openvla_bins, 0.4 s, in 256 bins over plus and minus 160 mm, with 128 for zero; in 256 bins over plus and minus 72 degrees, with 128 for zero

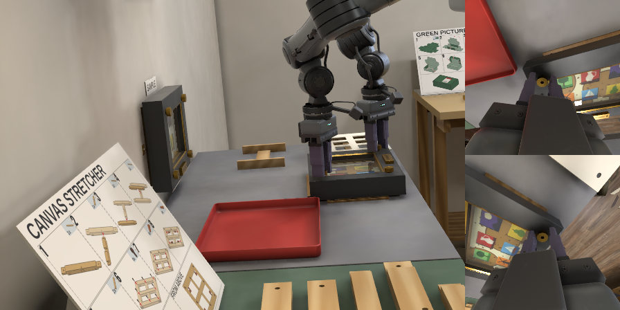R 380 -27 1785, 10 97 22, 81 -20 56, 29. L 208 34 1585, 9 97 22, 53 -23 82, 29. Base. Camera 1349, -10 -97 -22

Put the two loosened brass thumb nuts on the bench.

128 127 128 136 213 147 80 128 127 128 137 213 147 78 128 128 128
